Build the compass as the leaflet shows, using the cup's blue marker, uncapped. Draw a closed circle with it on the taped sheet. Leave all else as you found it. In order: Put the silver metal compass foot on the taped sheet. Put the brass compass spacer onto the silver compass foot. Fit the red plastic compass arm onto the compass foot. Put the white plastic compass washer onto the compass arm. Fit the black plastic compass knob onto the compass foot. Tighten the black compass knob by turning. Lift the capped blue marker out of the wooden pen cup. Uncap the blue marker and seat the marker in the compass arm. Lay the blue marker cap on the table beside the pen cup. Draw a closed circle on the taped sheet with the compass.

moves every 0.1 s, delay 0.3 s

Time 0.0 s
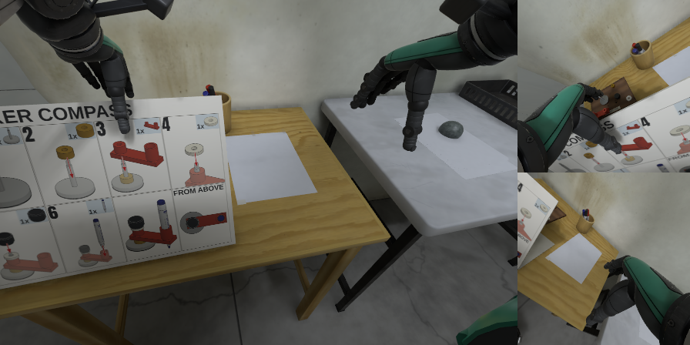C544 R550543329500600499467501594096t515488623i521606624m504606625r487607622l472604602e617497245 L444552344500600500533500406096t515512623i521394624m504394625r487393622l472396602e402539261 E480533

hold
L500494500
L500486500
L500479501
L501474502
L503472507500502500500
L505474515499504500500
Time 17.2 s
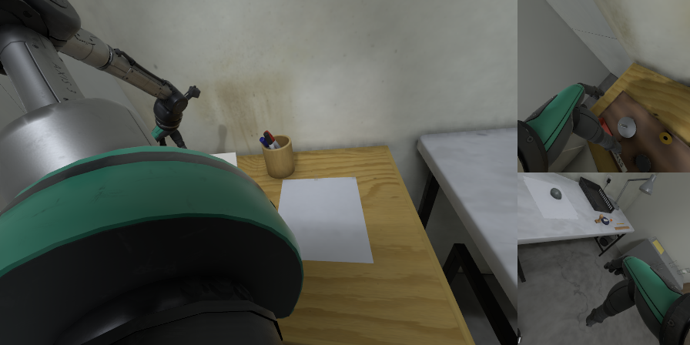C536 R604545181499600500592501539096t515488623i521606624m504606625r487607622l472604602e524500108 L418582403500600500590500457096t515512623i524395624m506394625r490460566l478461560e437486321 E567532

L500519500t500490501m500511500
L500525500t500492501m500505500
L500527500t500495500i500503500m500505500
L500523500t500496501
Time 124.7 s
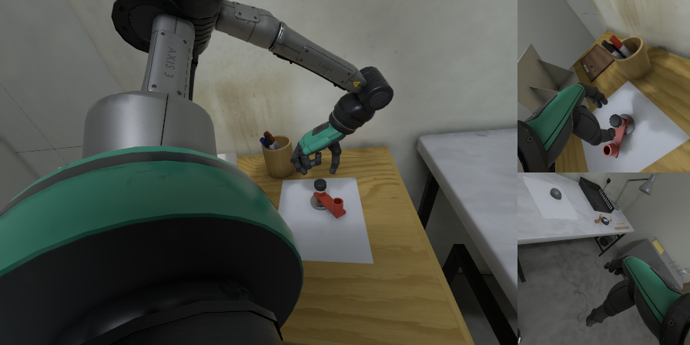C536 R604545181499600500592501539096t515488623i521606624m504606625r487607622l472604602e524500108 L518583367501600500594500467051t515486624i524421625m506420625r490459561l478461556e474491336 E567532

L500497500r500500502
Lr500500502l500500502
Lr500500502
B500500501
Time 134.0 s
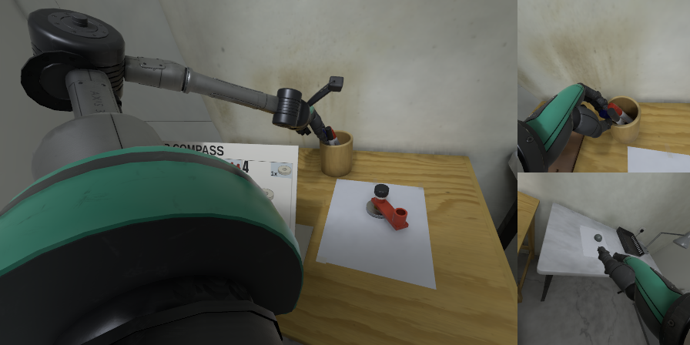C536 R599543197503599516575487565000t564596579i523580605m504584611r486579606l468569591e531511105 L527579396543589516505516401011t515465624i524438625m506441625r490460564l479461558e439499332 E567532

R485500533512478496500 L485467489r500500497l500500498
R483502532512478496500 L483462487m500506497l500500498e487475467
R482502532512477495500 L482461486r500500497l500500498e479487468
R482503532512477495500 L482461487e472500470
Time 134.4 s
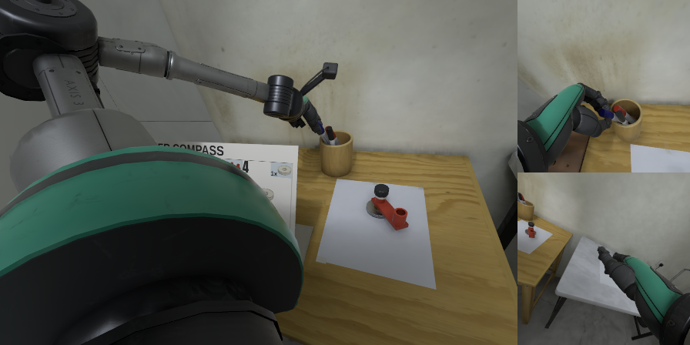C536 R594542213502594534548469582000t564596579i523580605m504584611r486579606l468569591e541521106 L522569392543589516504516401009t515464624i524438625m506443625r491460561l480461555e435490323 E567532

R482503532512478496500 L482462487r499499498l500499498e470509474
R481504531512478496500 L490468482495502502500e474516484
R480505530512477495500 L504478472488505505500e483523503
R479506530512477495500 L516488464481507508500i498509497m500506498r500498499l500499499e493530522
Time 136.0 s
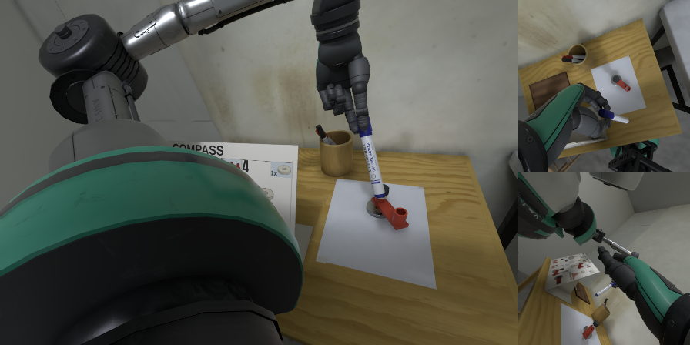C536 R552553266448561560438425522000t564596579i523580605m504584611r486579606l468569591e575573163 L534546334499573432484433428009t515465624i524438625m506443625r490458556l478459551e448503338 E567532

R482507514506488497500 L521517462480506508500
R488504508504492498500 L517515468483505507500
R495502503 L513512475486504505500
L508508484491502503500
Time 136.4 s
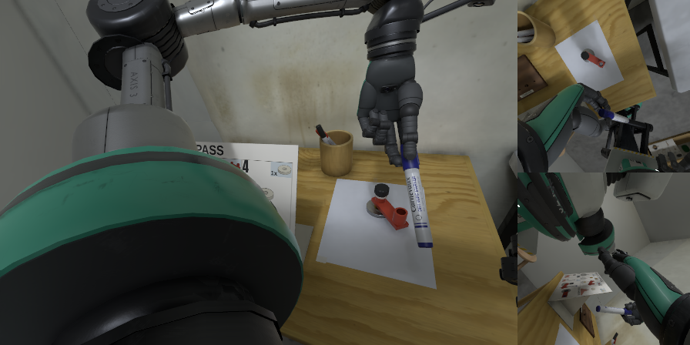C536 R540558274435556551431428493000t564596579i523580605m504584611r486579606l468569591e574575180 L543551315480546414488411455009t515465624i524438625m506443625r490458556l478459551e467497339 E567532

R500499500500500500500 L503504493496501502500
hold
hold
hold
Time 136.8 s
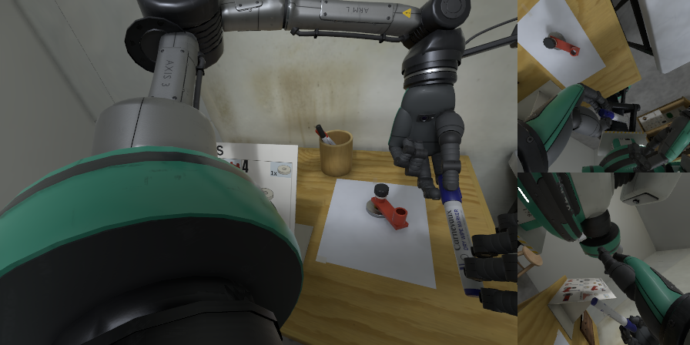C536 R538559276433556550431429488000t564596579i523580605m504584611r486579606l468569591e574575182 L548555305472530409493404471009t515465624i524438625m506443625r490458556l478459551e476497340 E567532

hold
R498505504497500501500 Lt500488496i498510496r500499499l500499500
R495511510495499502500
R493514514494499502500e498498511
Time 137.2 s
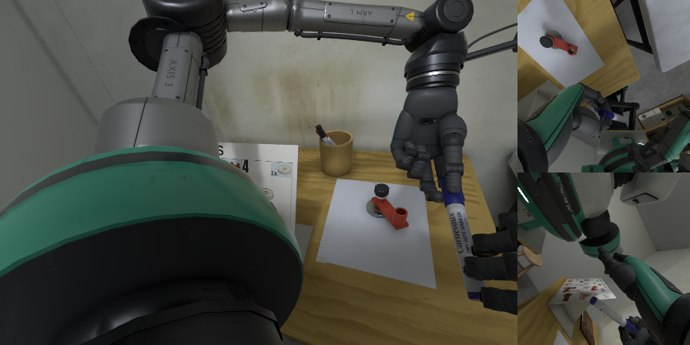C536 R539559276433556550431429488000t564596579i523580605m504584611r486579606l468569591e574575182 L548555305472529409493404472009t515465624i524438625m506443625r490458556l478459551e476498340 E567532

R493516514494499501500
R493517512496499501500 L500500500
R492518511
R492518510499500500500
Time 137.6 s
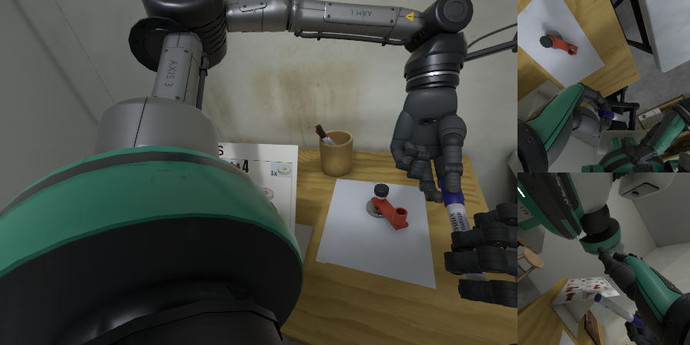C536 R536564280431557545433426492000t564596579i523580605m504584611r486579606l468569591e573575187 L548555305472529409493404472009t514465624i524439625m506443625r490457556l478458551e476498340 E567532

R493518509
R493516508
R494514507
R496508504
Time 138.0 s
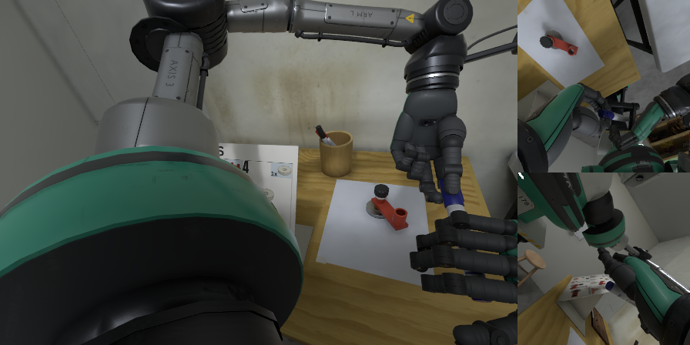C536 R533572285431558542434425494000t564596579i523580605m504584611r486579606l468569591e570578190 L548555305472529409493404472009t514465624i524439625m506443625r490457556l478458551e476498340 E567532

hold
hold
hold
hold
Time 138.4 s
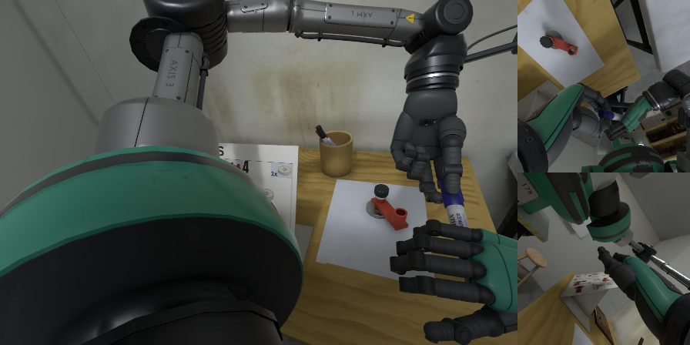C536 R531577287431558542434425494000t564596579i523580605m504584611r486579606l468569591e569579192 L548555305472529409493404472009t514465624i524439625m506443625r490457556l478458551e476498340 E567532

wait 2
Ri500493496m500491496r501492496l501493497
Ri499487493m500486492r501486492l502489494
Ri499488493m500486492r501487492l502489493 Lt502487496i498509498m500505498
Ri499489492m500488491r500488491l501491492
Ri500491491m500489490r500490490l501493492
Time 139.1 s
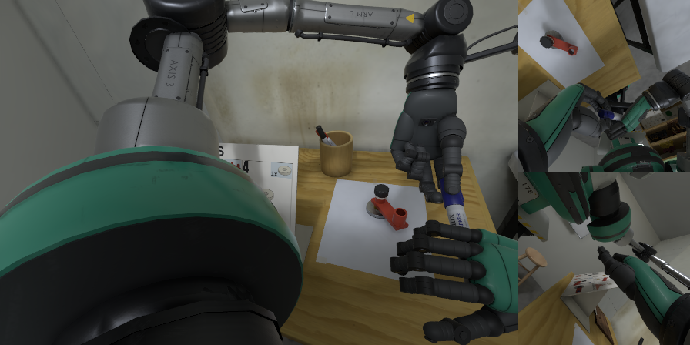C536 R531577287431558542434425494000t564596579i523574602m504576608r487571602l469563588e569579192 L548555305472529409493404472009t514465624i524439624m506443625r490457556l478458551e476498340 E567532

Ri500492490m500491489r500491490l501494491
Ri500493490m501492489r501493489l500495491
Ri500494490m501494489r501494489l500496491
Ri500494490m500493488r501494489l500496491
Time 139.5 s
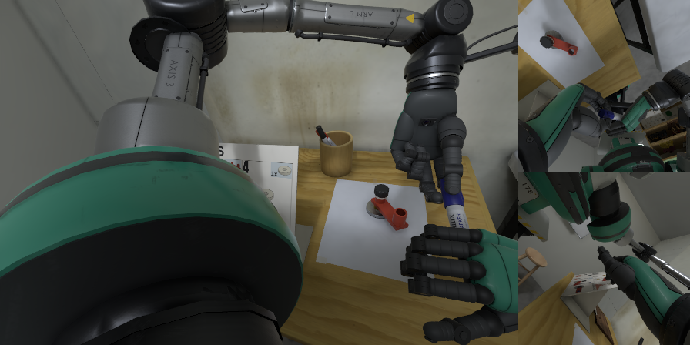C536 R531577287431558542434425494000t564596579i522561590m504561595r487557590l471553577e569579192 L548555305472529409493404472009t515465624i523439625m506443625r490457556l478458551e476498340 E567532

Ri500494489m500493488r500494489l501496491
Ri500494489m500493488r500494488l500496491
Ri500496493m500496493r500497493l500499498
Ri501500500m499500500r500501500
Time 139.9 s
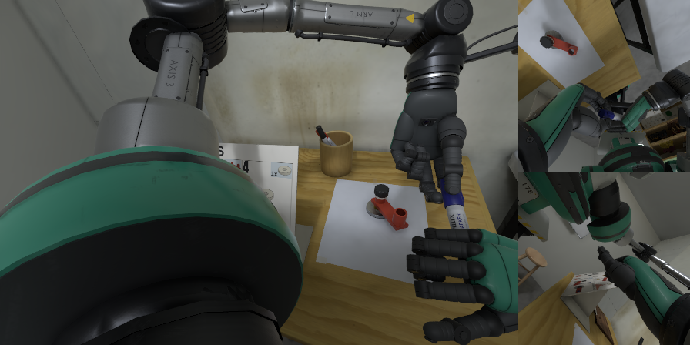C536 R531577287431558542434425494000t564596579i522553577m505553580r488549576l471547566e569579192 L548555305472529409493404472009t515465624i523439625m506443625r490457556l478458551e476498340 E567532

Ri500500499m500500499r500500499l500501500 Lt501492497i499507497m501503498
Rt499501500
Rt496502500r500500498l500500499 Lt501492498
Rt494503499i500500497m500500497r500500498l500500499 Lt501490498m500502499
